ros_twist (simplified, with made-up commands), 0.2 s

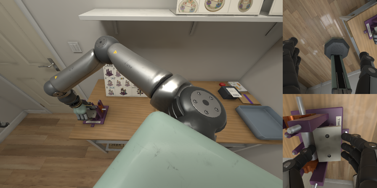R 601 -120 110, 7 -12 -99, -58 81 -14, 54, tips 0 -40 145, 23 32 147, 0 32 147, -23 32 147. L 594 193 372, 0 0 -100, 0 -100 0, 126, tips 0 76 145, 23 -74 147, 0 -74 147, -23 -74 147. Base. Head -54 48. Camera 103 -63 701, 39 -54 -75, -81 -59 0

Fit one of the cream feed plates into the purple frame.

right_twist: {linear: {x: 0.002, y: 0.000, z: 0.038}, angular: {x: 0.00, y: 0.00, z: 0.00}}
right_gripper: {position: 0.057}
right_thumb: {thumb_x: 0.000, thumb_y: -0.012, thumb_z: 0.001}
right_index: {index_x: 0.000, index_y: 0.012, index_z: 0.000}
right_middle: {middle_x: 0.000, middle_y: 0.013, middle_z: 0.000}
right_ring: {ring_x: 0.000, ring_y: 0.013, ring_z: 0.000}
left_twist: {linear: {x: 0.000, y: 0.000, z: 0.000}, angular: {x: 0.00, y: 0.00, z: 0.00}}
left_gripper: {position: 0.126}
left_thumb: {thumb_x: 0.000, thumb_y: 0.000, thumb_z: 0.000}
left_index: {index_x: 0.000, index_y: 0.000, index_z: 0.000}
left_middle: {middle_x: 0.000, middle_y: 0.000, middle_z: 0.000}
left_ring: {ring_x: 0.000, ring_y: 0.000, ring_z: 0.000}
cmd_vel: {linear: {x: 0.000, y: 0.000}, angular: {z: 0.00}}
head: {pan: 0.00, tilt: 0.00}
